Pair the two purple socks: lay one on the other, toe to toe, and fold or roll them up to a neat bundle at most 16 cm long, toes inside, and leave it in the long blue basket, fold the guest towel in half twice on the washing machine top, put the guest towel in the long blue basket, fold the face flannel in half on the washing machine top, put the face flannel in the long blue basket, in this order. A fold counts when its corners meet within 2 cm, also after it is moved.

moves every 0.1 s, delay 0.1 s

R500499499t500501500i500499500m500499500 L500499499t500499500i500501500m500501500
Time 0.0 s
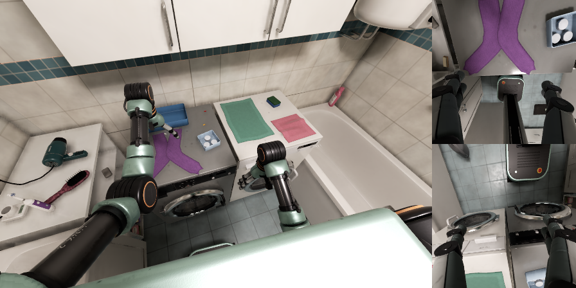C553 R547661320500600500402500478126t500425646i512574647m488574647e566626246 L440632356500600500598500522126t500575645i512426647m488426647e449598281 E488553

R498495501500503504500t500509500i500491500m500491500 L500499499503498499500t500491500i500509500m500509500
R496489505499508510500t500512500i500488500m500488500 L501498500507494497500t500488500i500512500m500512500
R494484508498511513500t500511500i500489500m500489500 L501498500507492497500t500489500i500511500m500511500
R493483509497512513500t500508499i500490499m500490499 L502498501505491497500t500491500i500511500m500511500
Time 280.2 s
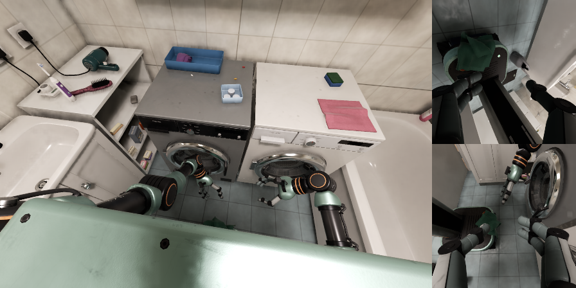C557 R551666297433573509513501599046t500468645i512531646m488531647e584619213 L499715304543574448582444489075t500547645i512454647m488454647e458613281 E509557

R500520499e500521500 L499520499e500521501
R499520499e500520500 L500520499e500519502
R499520499e500521500 L500520500e500520501
R500519500e501521500 L500519499e500522498
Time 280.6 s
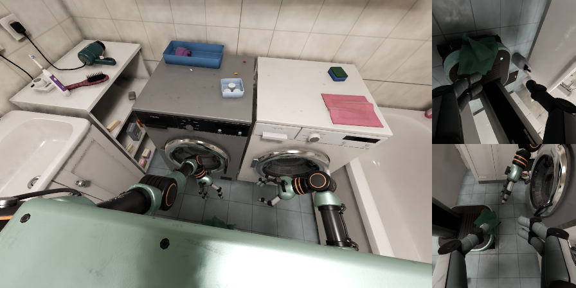C557 R551666297433573509513501599046t500468645i512531646m488531647e584620213 L499715303543574448582444489075t500547645i512454647m488454647e458613281 E509557

R500520500e501521500 L499520499e500521500
R499518499e501520500 L500519499e500521499
R499516499e502520499 L499516500e499525493
R500512499e503518499 L500512499e499524489
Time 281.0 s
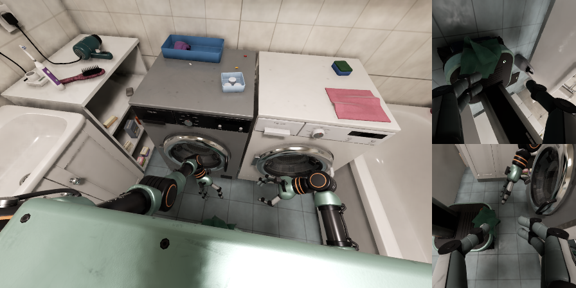C557 R551666297433573509513500599046t500468645i512531646m488531647e584619213 L499714303543574448582444489075t500547645i512454647m488454647e458613280 E509557

R500507500e502511500 L500507499e500515494
hold
hold
R499500499
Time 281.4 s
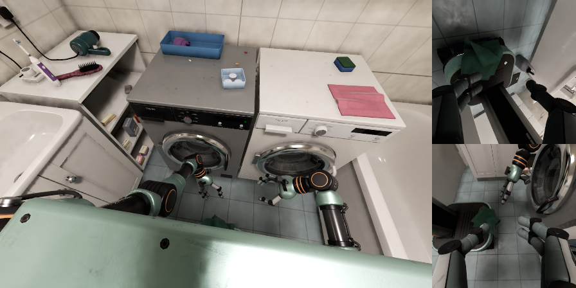C557 R551664297433573509513500599046t500468645i512531646m488531647e585620213 L499713303543574448582444489075t500547645i512454647m488454647e458616277 E509557

hold
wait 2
R500502499 L499501500e500502501
R500505500e500506500 L499505500e500505501
R499509500e500510500 L499510499e500510501
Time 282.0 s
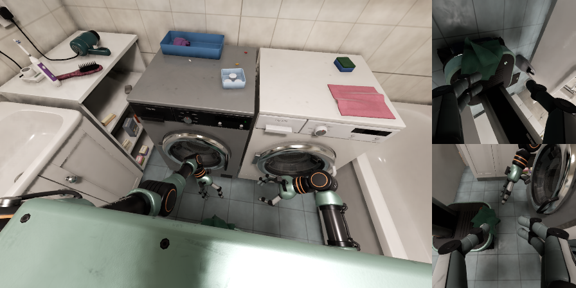C557 R551664297433573509513500599046t500468645i512531646m488531647e585620213 L499713304543574448582444489075t500547645i512454647m488454647e458616277 E509557

R499514500e500514500 L500514499e500514501
R500518499e500518499 L500517500e500518501
R500521499e500520499 L500521500e501519504
R500524499e499521500 L500525500e501516509
